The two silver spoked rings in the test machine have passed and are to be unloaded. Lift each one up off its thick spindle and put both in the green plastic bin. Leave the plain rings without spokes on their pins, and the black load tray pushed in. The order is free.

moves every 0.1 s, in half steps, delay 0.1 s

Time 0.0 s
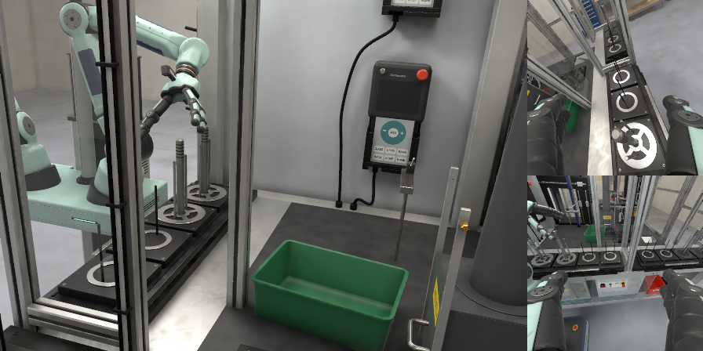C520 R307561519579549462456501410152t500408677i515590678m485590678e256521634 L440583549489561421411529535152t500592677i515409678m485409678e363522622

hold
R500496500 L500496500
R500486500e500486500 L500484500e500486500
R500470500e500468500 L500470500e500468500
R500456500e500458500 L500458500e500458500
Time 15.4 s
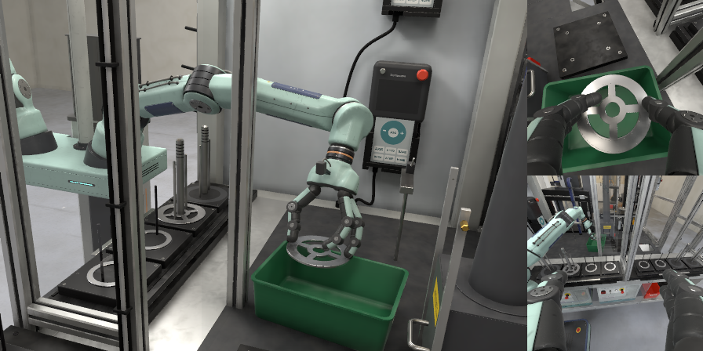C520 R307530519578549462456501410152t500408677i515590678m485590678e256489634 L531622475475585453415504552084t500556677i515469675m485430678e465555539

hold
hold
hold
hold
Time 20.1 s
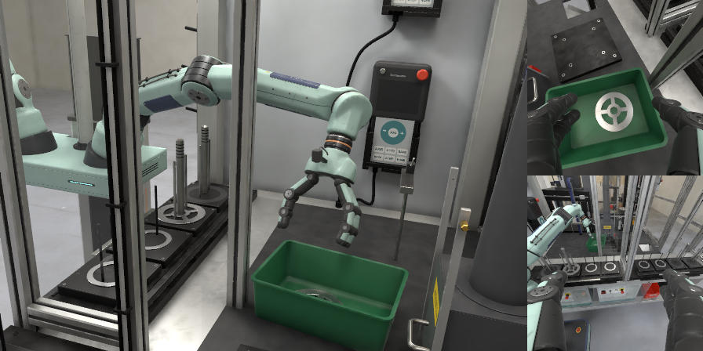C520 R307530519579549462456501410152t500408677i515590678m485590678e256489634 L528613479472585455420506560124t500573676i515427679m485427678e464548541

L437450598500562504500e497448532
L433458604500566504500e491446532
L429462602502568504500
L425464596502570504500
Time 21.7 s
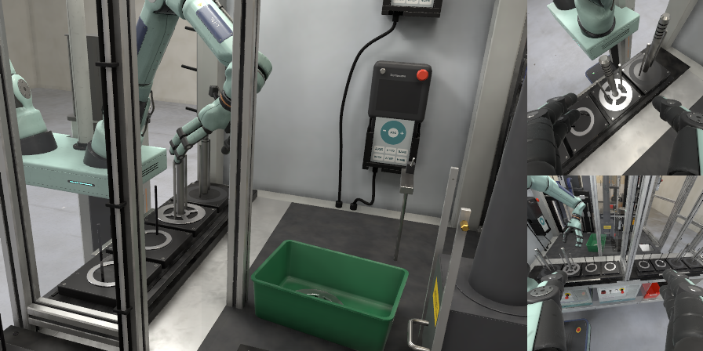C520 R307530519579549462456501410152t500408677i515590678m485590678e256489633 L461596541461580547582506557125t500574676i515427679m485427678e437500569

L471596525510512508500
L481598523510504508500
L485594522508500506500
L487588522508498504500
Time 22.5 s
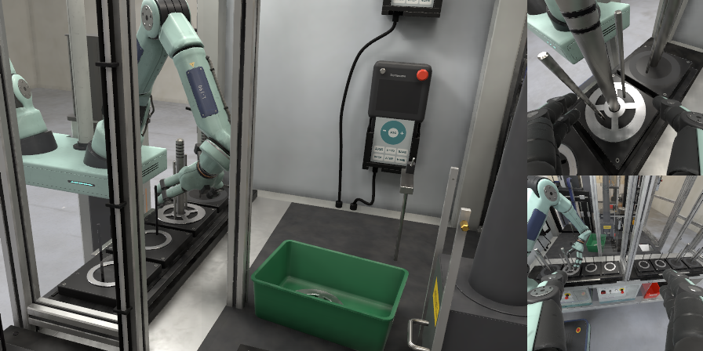C520 R307530519578549462456501410152t500408677i515590678m485590678e256489634 L450632551461568562588507547125t500574676i515427679m485427678e439514548

L500504500
hold
hold
hold
L496508508
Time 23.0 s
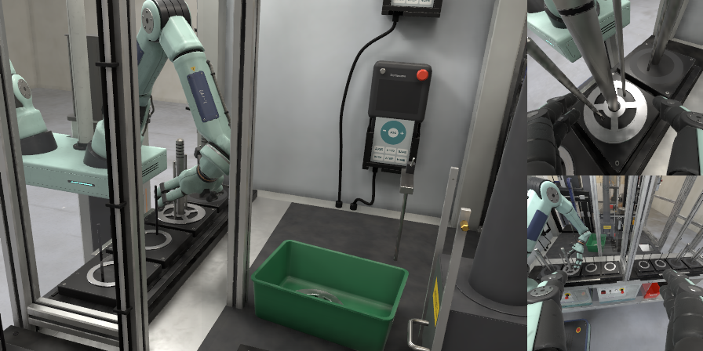C520 R307530519579549462456501410152t500408677i515590678m485590678e256489634 L450634552460568562588508547125t500574676i515427679m485427678e440515547

L490518516
L489526518
L492528514
L496524510
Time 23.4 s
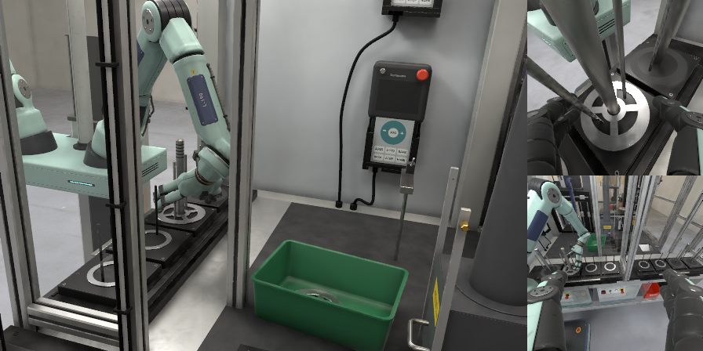C520 R307530519579549462456501410152t500408677i515590678m485590678e256489634 L448637554460568562588508547125t500574676i515427679m485427678e440516546

L498516504
L500508500
L500502500
hold
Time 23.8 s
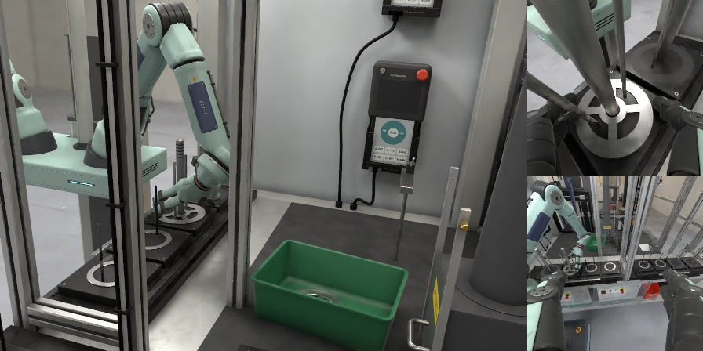C520 R307530519579549462456501410152t500408677i515590678m485590678e256489634 L448641555460568562588508547125t500574676i515427679m485427678e441518545

hold
Lt500498500m500502500
Lt500494500i500504499m500505500
Lt500491500i500507499m500509500
Lt500489500i500510499m500511500
Li500510500m500501500
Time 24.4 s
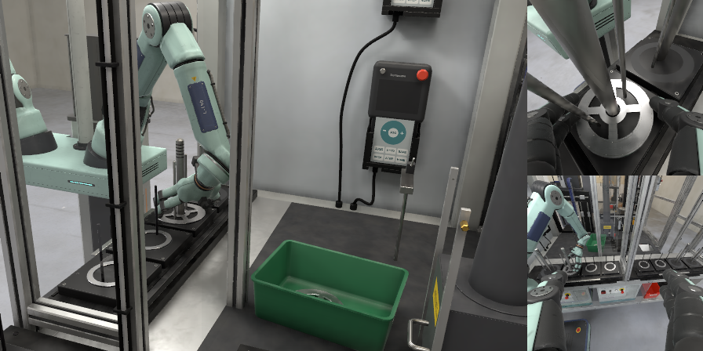C520 R307530519579549462456501410152t500408677i515590678m485590678e256489634 L448641555460568561588508547114t500568676i515433678m485431678e441518545

Lt500493500i500511500
Lt500495500i500511500
Lt500494500i500512500
Lt500494500i500506500
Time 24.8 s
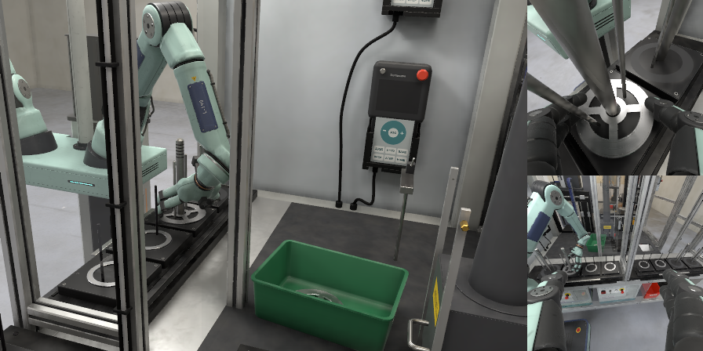C520 R307530519579549462456501410152t500408677i515590678m485590678e256489634 L448641556461568562588508547100t500561676i515446678m485430678e441518545

Lt500493500i500505500
Lt500500501i500504500m500506501
Lt500487500i500512499m500516501
Lt500475498i500520497m500526501
Lt500471497i500520497m500528501
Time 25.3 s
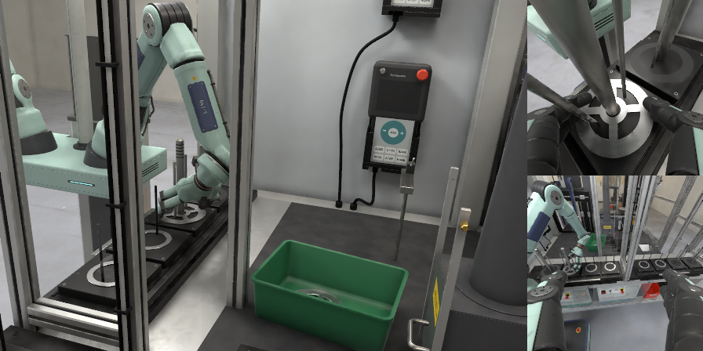C520 R307530519579549462456501410152t500408677i515590678m485590678e256489634 L448641555461568562588508547093t500558677i515455677m485431678e441518545

hold
Lt500473496i500505499m500530500
Li500501500
hold
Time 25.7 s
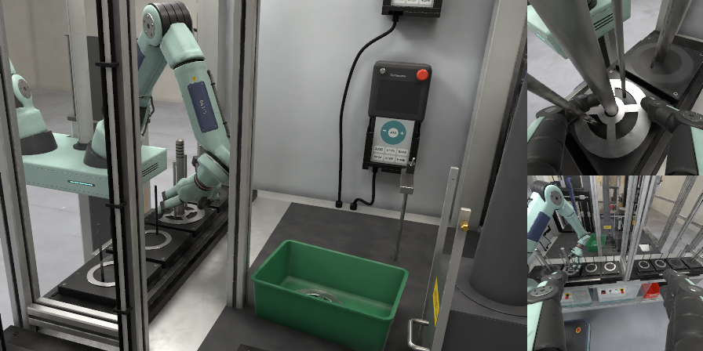C520 R307530519579549462456501410152t500408677i515590678m485590678e256489634 L448641556461568562588508547082t500554677i515473675m485428678e441518545

L500500500500500500500
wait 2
L500496500
L502494500
L502492502
L502492502
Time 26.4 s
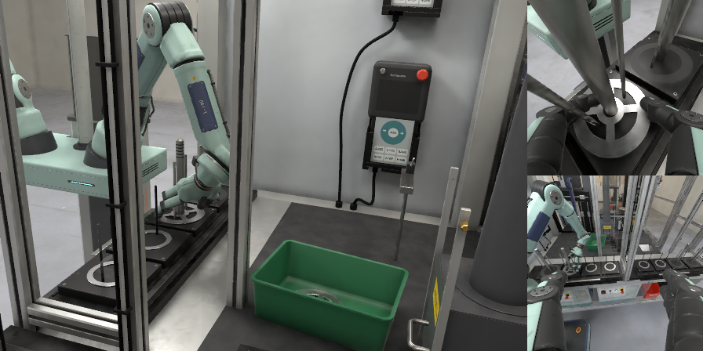C520 R307530519579549462456501410152t500408677i515590678m485590678e256489634 L448641556461568562588508547081t500553677i515473675m485427678e441518545

L502490502
L502488500
L502482500
L502474498
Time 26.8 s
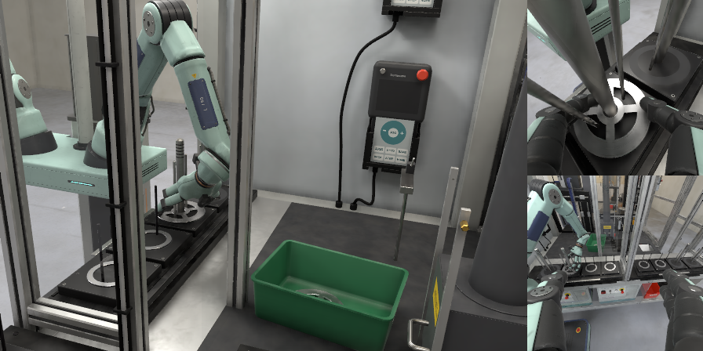C520 R307530519579549462456501410152t500408677i515590678m485590678e256489634 L448639556461568562588508547082t500553677i515472675m485426678e441517546

L502468500
L500460500
L500454500
L500446500
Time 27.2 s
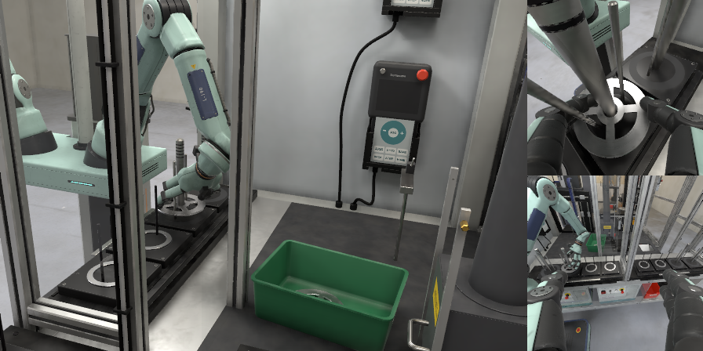C520 R307530519579549462456501410152t500408677i515590678m485590678e256489634 L449633556461569561588508547082t500553677i515471675m485426678e440513550

L500438500
L500430498
L500424500
L500422500500500500500
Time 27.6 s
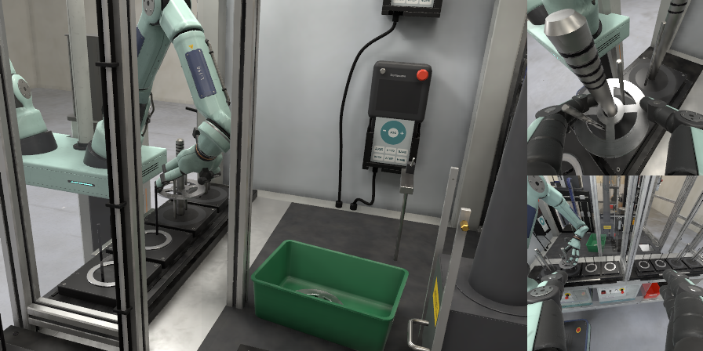C520 R307530519579549462456501410152t500408677i515590678m485590678e256489634 L449620556461569561588508547082t500553677i515471675m485426678e438506559

L500420500498500498500
L500418502494500496500
L498416502494500496500
L498416502494500496500
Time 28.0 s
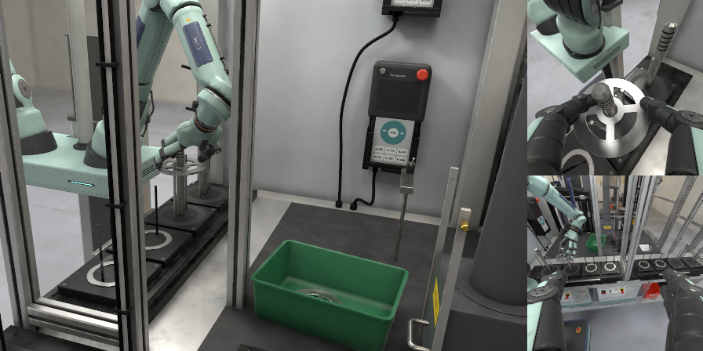C520 R307530519579549462456501410152t500408677i515590678m485590678e256489634 L449603556463571559588507547082t500553677i515471675m485426678e436498573

L498418502492500496500
L500418502492500496500
L500416502494498496500
L506418498494494496500
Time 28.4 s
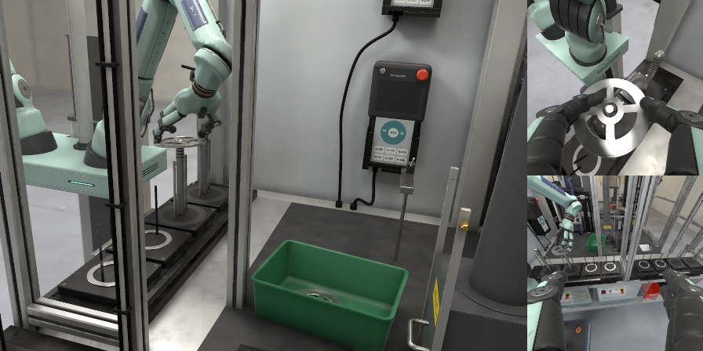C520 R307530519579549462456501410152t500408677i515590678m485590678e256489633 L449585557466577554588507547081t500553677i515473675m485426678e435492589

L516424494494490496500
L534444487494480496500
L547468479496470496500
L557492474498464498500
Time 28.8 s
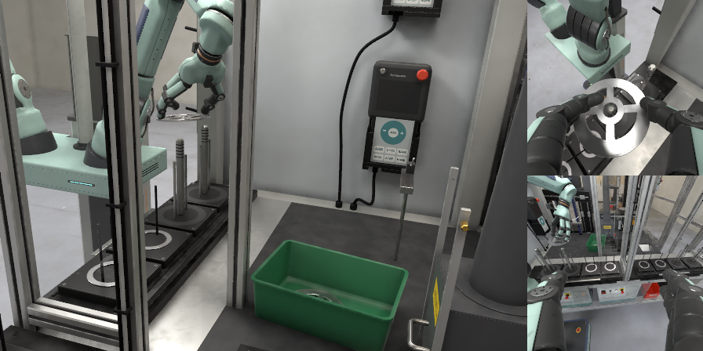C520 R307530519579549462456501410152t500408677i515590678m485590678e256489634 L452570555464581547584506554081t500553677i515473675m485426677e435491598

L559508472500462500500
L559514474500462500500
L559516474498464498500
L557516472498464496500
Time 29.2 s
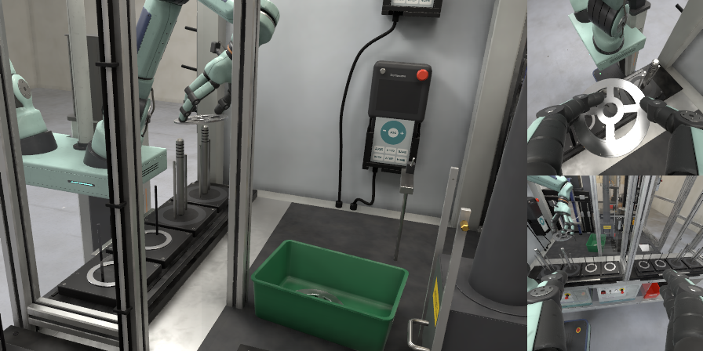C520 R307530519579549462456501410152t500408677i515590678m485590678e256489634 L464570549453581535566506575081t500553677i515473675m485426677e437494588

L557516470498462498500
L557518468500462498500
L557518466500462498500
L555518464498462498500
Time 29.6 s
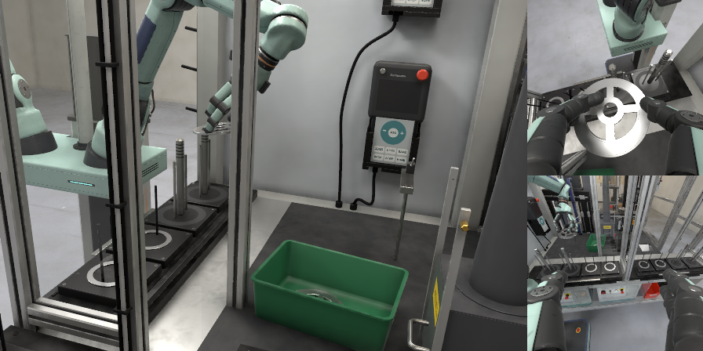C520 R307530519579549462456501410152t500408677i515590678m485590678e256489634 L477574542447582520543506590081t500553677i515473675m485426677e441499576

L553518462498464496500
L553518460498464496500e523536457
L553520456498462498500
L551522453500462498500
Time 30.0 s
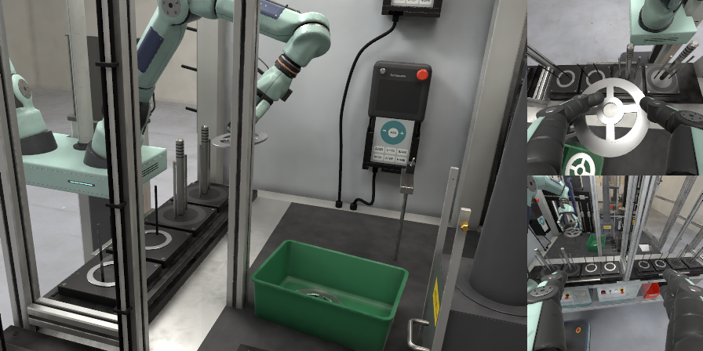C520 R307530519579549462456501410152t500408677i515590678m485590678e256489634 L488578534445583505517505598081t500553677i515473675m485426677e447507567

L551522453500462498500
L549522451498462498500
L549522447498460498500
L546522441498460498500
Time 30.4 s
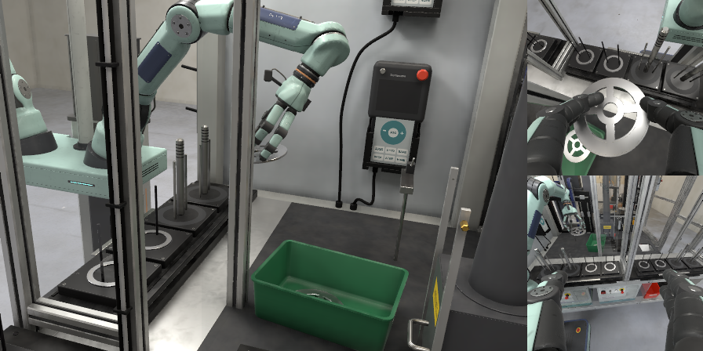C520 R307530519579549462456501410152t500408677i515590678m485590678e256489634 L499583523446583490489505599081t500553677i515473675m485426677e453516559

L546524439498462498500
L546526435498462498500
L544528431500462498500
L544532427500462498500e509552462
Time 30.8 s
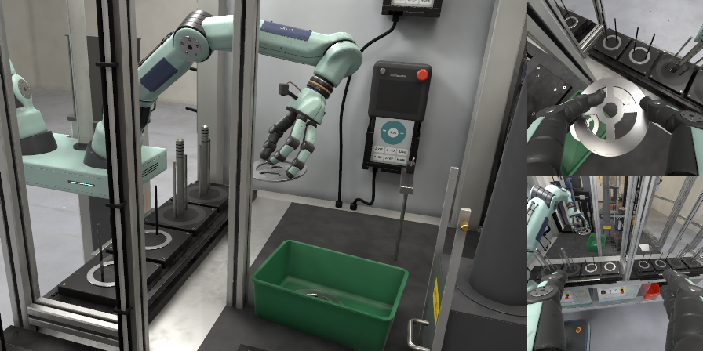C520 R307530519579549462456501410152t500408677i515590678m485590678e256489634 L509589509451584476462505592081t500553677i515473675m485426677e459526552

L544536427498460496500e505550460
L542540429498462496500e503550464
L540542433498462498500
L540548437498464498500
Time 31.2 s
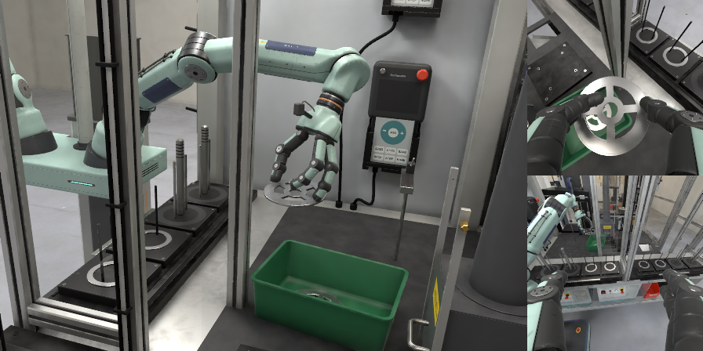C520 R307530519579549462456501410152t500408677i515590678m485590678e256489634 L519597493460585465439504579081t500553677i515473675m485426677e462538545

L538552443498468498500
L535558449498472498500
L531560455498474496500
L525560465498478496500
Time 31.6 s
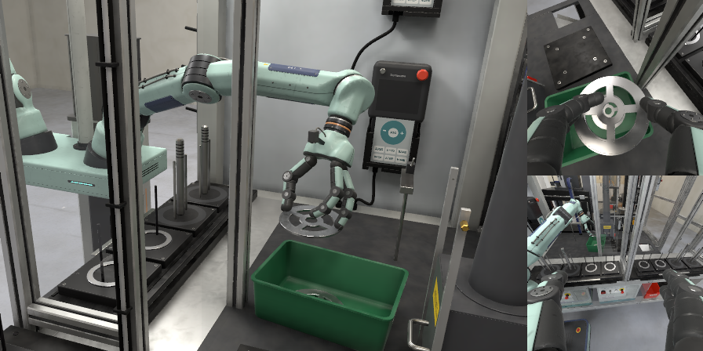C520 R307530519579549462456501410152t500408677i515590678m485590678e256489634 L527609481469585457422504563081t500553677i515473675m485426677e464550540

L519554475498482498500
L514542486498488498500
L510526492498492498500e494516488
L504510496
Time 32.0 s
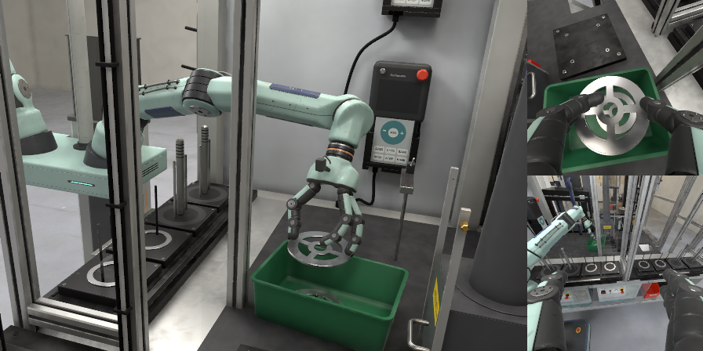C520 R307530519578549462456501410152t500408677i515590678m485590678e256489634 L531621475475585453415504553081t500553677i515473675m485426677e465557538

hold
hold
hold
hold
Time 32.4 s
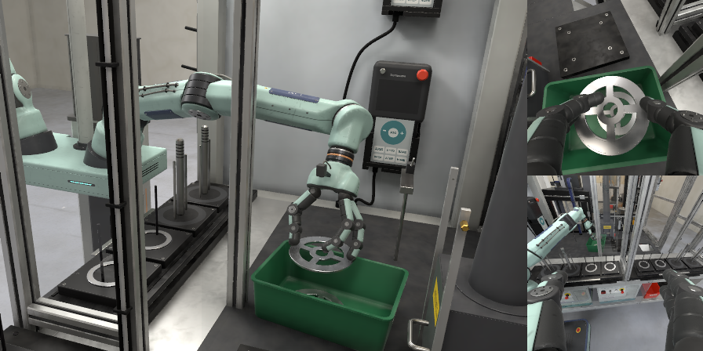C520 R307530519579549462456501410152t500408677i515590678m485590678e256489634 L532623474476585452414505551081t500553677i515473675m485426677e464559537

L500502502500496498500
L498506502500490498500
L498512500500484500500
L498520500500476500500
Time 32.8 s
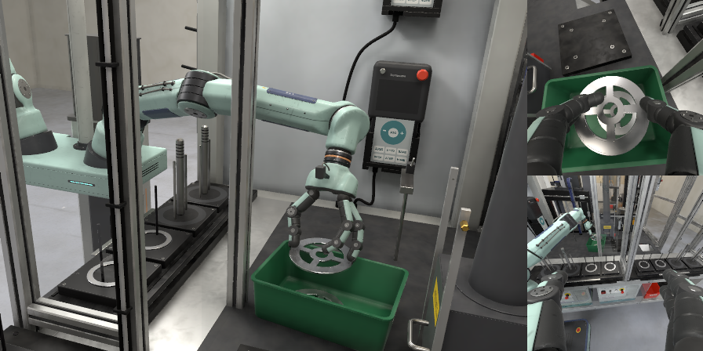C520 R307530519579549462456501410152t500408677i515590678m485590678e256489634 L532624474479585451412505547081t500553677i515473675m485426677e462557535

L498530498500470500500
L498534498500468498500
L498544500500466498500
L496556500500468500500e459518465
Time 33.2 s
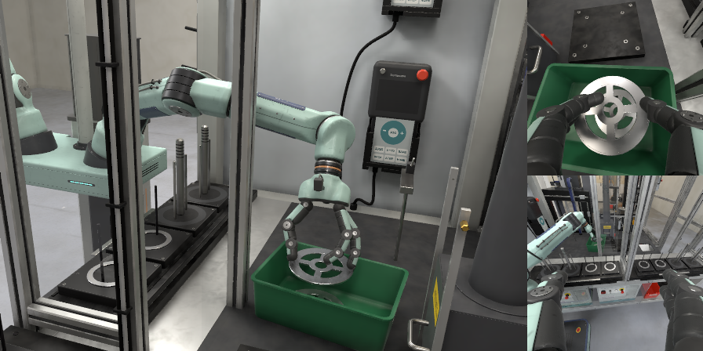C520 R307530519578549462456501410152t500408677i515590678m485590678e256489634 L532631474490585448404505527081t500553677i515473675m485426677e454556529

L498568500500478500500
L500570500502488498500
L500556502
L498538502
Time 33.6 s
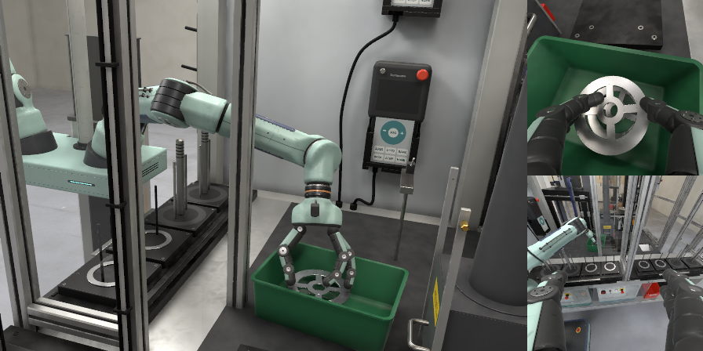C520 R307530519578549462456501410152t500408677i515590678m485590678e256489634 L532646473498585447401505512081t500553677i515473675m485426677e449561524

L500528502
L500524502
L500520500
L498516500
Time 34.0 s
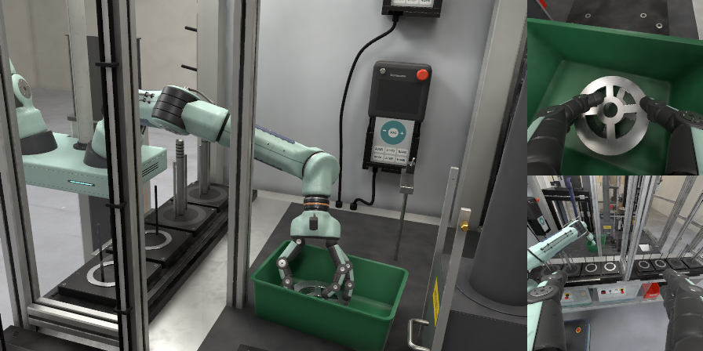C520 R307530519579549462456501410152t500408677i515590678m485590678e256489634 L532653474498585447401505512081t500553677i515473675m485426677e450565523

L498512500e500514496
L500508502
L500504500
hold
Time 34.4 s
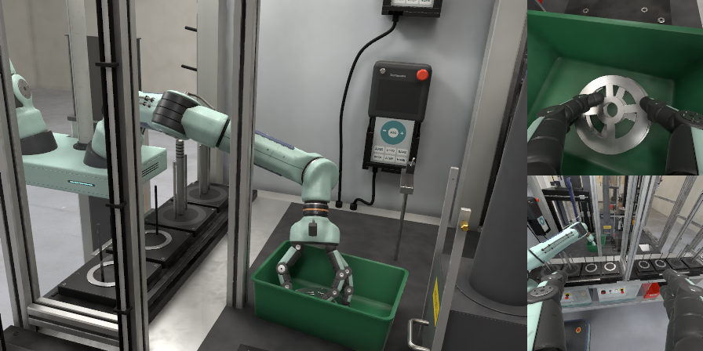C520 R307530519579549462456501410152t500408677i515590678m485590678e256489634 L532656473498585447401506512081t500553677i515473675m485426677e450568523

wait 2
L500500500t500480498i500496501m500530501
Lt500496501i500480504m500519502
Lt500514501i500462504m500506501
Lt500520500i500460502m500501501
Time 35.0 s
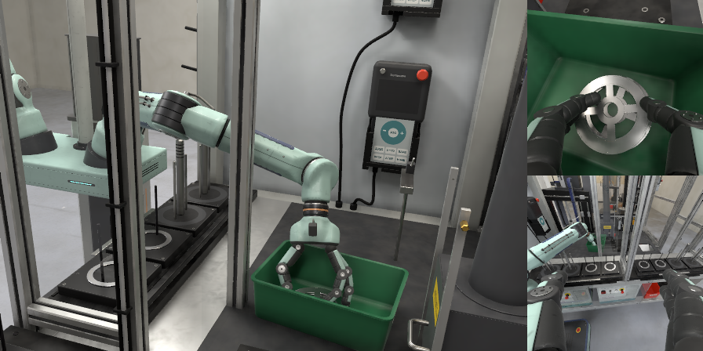C520 R307530519579549462456501410152t500408677i515590678m485590678e256489634 L532656473498585447401506512087t500554677i515462678m485427678e450568523

L498500500t500521498i500473499
Lt500517497m500497500
Lt500506499
Lt500499501
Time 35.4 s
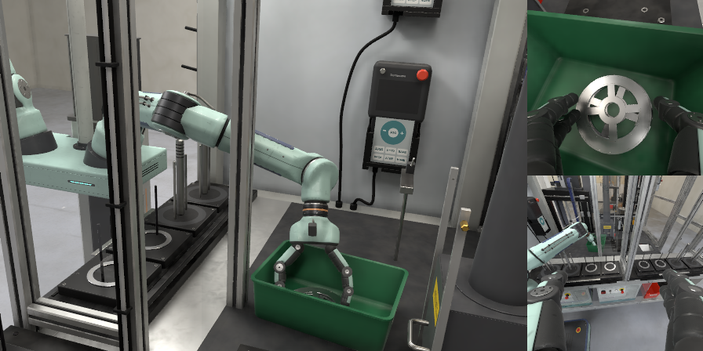C520 R307530519579549462456501410152t500408677i515590678m485590678e256489634 L532656473498585447401506512127t500577676i515429678m485428678e450568523

Lt500496501
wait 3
L500498500
L500496500
L500488500
